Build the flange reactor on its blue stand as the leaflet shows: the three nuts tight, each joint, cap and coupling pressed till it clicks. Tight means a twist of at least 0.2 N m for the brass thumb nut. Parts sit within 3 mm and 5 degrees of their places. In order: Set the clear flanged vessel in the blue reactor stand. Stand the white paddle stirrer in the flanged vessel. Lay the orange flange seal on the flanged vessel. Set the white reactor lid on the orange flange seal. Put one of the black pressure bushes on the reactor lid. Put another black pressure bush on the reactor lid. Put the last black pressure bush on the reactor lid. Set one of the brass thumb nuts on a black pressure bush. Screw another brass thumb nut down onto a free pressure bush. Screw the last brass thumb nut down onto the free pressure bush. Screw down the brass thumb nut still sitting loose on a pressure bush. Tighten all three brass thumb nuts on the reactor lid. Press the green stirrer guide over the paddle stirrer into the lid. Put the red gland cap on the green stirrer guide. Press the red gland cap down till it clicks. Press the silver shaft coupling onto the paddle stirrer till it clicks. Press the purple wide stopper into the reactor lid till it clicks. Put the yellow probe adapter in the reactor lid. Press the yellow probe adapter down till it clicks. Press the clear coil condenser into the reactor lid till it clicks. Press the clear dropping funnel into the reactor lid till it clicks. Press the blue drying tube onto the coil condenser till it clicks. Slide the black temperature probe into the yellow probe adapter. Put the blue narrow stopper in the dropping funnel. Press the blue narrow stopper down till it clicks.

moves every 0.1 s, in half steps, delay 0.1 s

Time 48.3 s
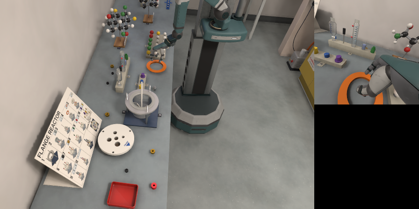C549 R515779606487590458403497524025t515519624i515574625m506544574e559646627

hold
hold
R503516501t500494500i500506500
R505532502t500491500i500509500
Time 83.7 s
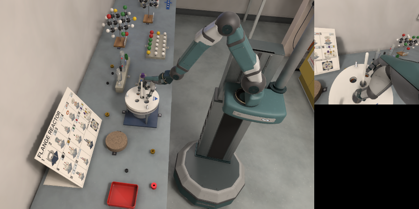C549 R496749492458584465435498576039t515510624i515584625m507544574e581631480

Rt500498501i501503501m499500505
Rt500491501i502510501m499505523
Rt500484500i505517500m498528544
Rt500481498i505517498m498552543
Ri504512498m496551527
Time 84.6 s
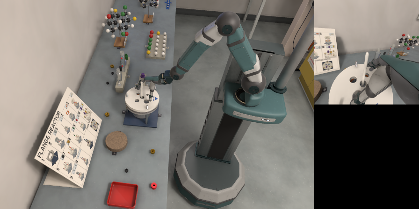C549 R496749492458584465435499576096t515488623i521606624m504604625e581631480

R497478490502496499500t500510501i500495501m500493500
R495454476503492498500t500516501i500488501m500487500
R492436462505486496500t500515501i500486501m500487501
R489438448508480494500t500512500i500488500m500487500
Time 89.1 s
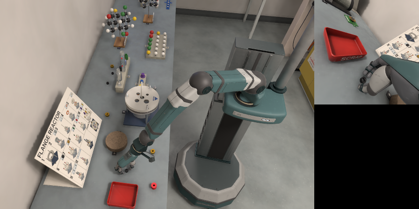C549 R477792396499600500409499459024t515527624i521566626m504566625e556674435

Rt500504500i500494500m500495500
Rm500495500
R501504502502500499500t500503500
Rm499500500
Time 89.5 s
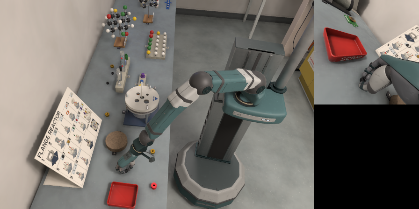C549 R477792396499600499409499459014t515531624i521561626m504560625e556674435

Rt500503499i500495498m500499499
Rt501507498i500493498m500498499
hold
hold
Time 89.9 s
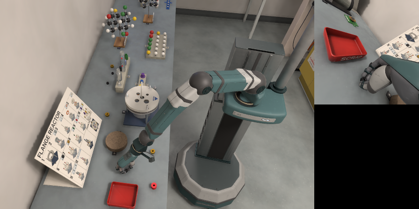C549 R477792396499600500409499459011t515533624i521558625m504559625e555674435

hold
R503498500
R505480504
R510460507t501505499
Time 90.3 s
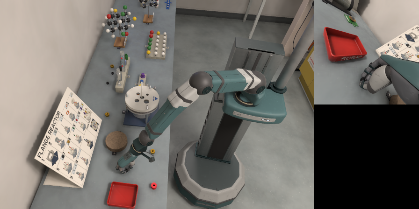C549 R477792396500600500409500459010t515533624i521558625m504559625e556672435

R530452520t500504499i499496499
R553458535500502500500
R573462548
R584466557500504500500t501505499
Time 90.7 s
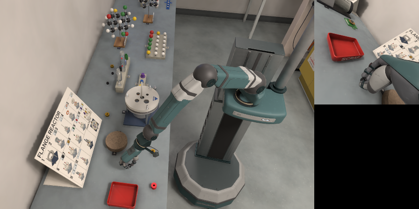C549 R485783401499600500408499460011t515533624i521558626m504559625e561659439

R588466562500506497500
R587466568500506497500t501506498i500495498
R581464572502508499500
R577464578502510499500t501507498i500494498m500498499
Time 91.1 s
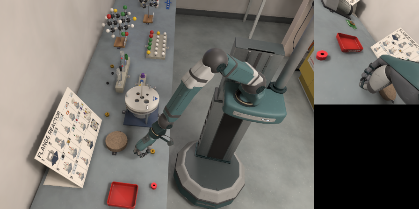C549 R503776414499600500407499463010t515533624i521558625m504559625e569645445

R569462581502512499500
R561462587502514499500
R553460593502518499500
R545460598502520499500
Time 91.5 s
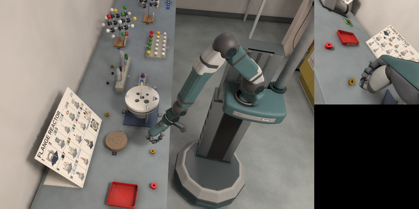C549 R517768431499600500404499472010t515533624i521558625m504558624e578633454

R534458604502522499500
R524458607502526499500
R512458608502528499500
R503460609502528499500
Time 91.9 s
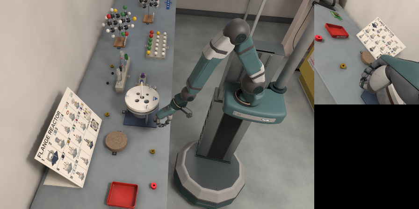C549 R523759452499600500401499488010t515533624i521558625m504558624e588626464

R491460613502528499500
R482462615502528499500
R474466616502528499500
R468472615500528500500
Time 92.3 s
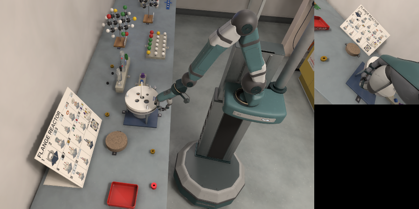C549 R522751473500600500400500508010t515533624i521558625m504558624e595622472

R460476614500526500500
R453480612502522499500
R449484610503520500500
R450486604501518502500
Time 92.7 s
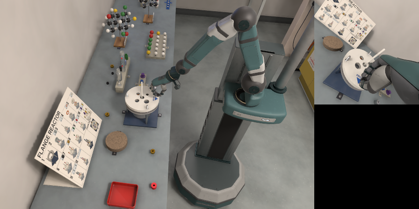C549 R514747492500600500403500523010t515533624i521558625m504558624e594623477

R458488585501514502500
R469492563500510500500
R483496535
R493498515501502502500t501504500i499496499m500499500
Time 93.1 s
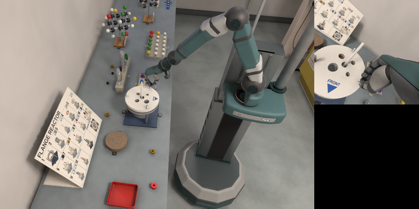C549 R505745510501600500406501534010t515533624i521558625m504558624e589627483

hold
hold
R501508502
R498518501t501503499i500497499
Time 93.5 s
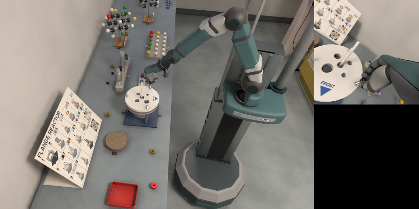C549 R505745511500600500406500534011t515532625i521558626m504558625e588627484

R498522501
R498522501
R500524500t501502499i500498499
R500528500t501504499i500497499
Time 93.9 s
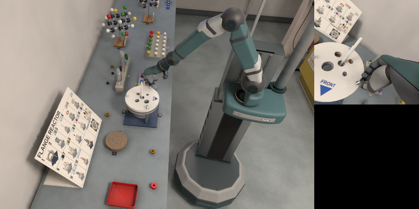C549 R504749511500600500406500534011t515532624i521558626m504558625e585629485

R500530500t501505499
R500526500i500496499
R500514500
Rt500505499
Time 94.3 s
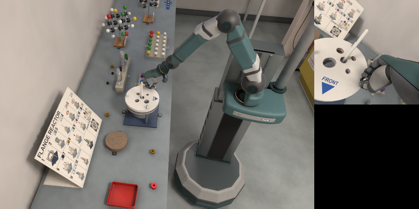C549 R504755511500600500406500534011t515533624i521558626m504558625e582632486

hold
hold
Rt500502500i500498500
R502496499t501500500i500501500m500499500
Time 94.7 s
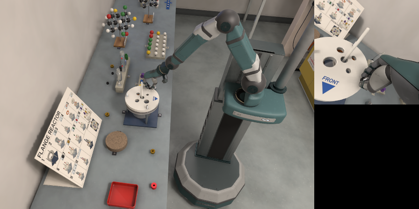C549 R504755511500600500406500534010t515533624i522558626m504558625e582632486

R500484500t500498500i500502500m500502500
R500472500t500496500i500504500m500505500
R500460500t500492500i500510500m500509500
R500456500t500495500i500509500
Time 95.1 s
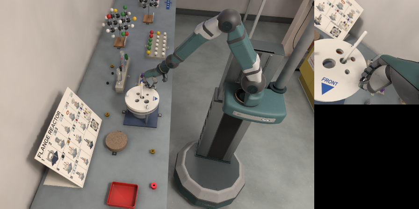C549 R504751511500600500406500534017t515530625i522561626m504561625e585629485

R500460500i500505500
R500468500
R500480500
hold
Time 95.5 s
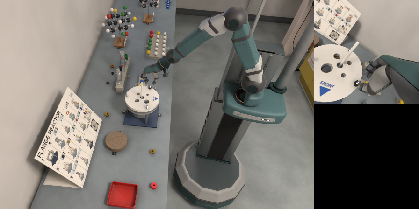C549 R504743511500600501406499534027t515526625i522568626m504567625e589626483

hold
hold
Rt500499500i499502500
Rt500491502i499511502m501493496
Rt500478502i497525501m501479478
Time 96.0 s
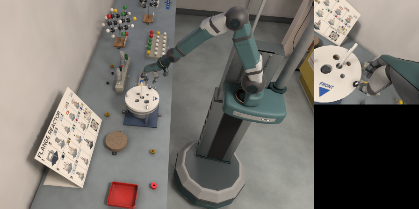C549 R504743511500600500406500534028t515525625i521569626m504567625e590626483

Rt500468499i495532498m502477462
Rt500471497i497526496m500487460
Ri496515496m500497475
Rm501500488
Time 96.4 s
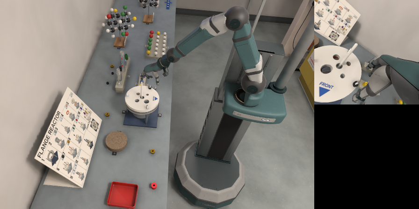C549 R504743511500600500406500534066t515492624i517603625m505544583e590626483

Rm501499494
Ri499501500
hold
hold
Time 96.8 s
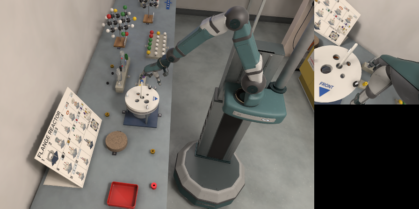C549 R504743511500600500406500534072t515488623i516606623m506544575e590626483

hold
B499500498
B496500491
B491500481
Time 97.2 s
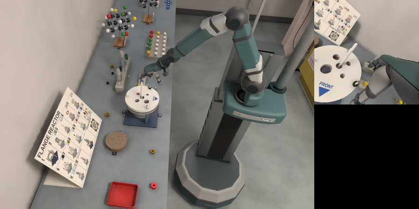C549 R505743512500600501406500535072t515488623i515606624m506544575e590626484

B486500469
R501500504 B482501459
B478501449
B474501442
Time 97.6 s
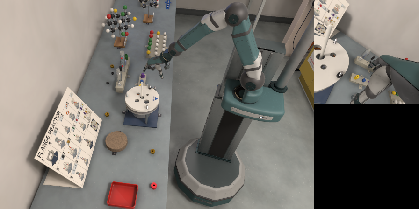C549 R511743534500600501411500545072t515488623i515606624m506544575e592626496

B471502435
R501500501 B468502428
R501500501 B465502423
B464503421
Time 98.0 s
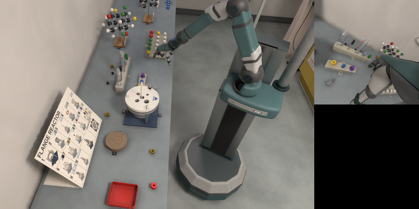C549 R527743569500600501422500562072t515488623i515606624m506544575e599626516

B463503416
B462503416
B462503418
B463503419
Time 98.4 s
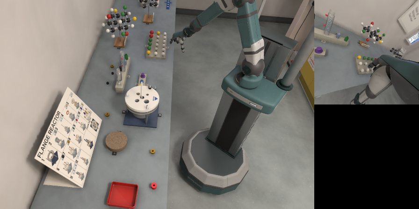C549 R557743607500600501439500579072t515488623i515606624m506544575e614626538

B465503422
B467503426
B469502432
B472502440
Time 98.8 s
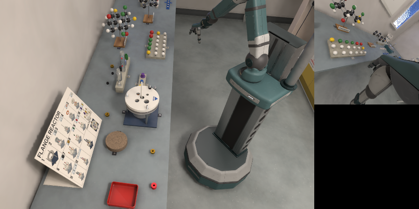C549 R590743634500600500458500591072t515488623i515606624m506544575e630626554

B476502447
B480502455
B484501465
B489501476
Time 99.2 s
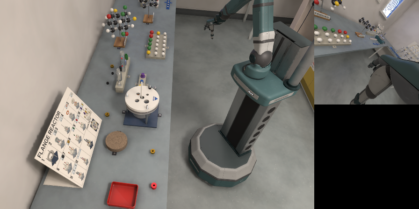C549 R613743647500600500471500596072t515488623i515606624m506544575e643626562

R498500498 B494501485
B500501492
B509501492
B522500484
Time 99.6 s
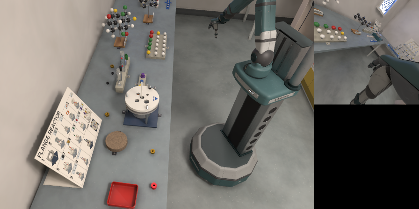C549 R616743648500600500473500596072t515488623i515606624m506544575e644626563

B535500471
B546499461
B555498456
B562497451
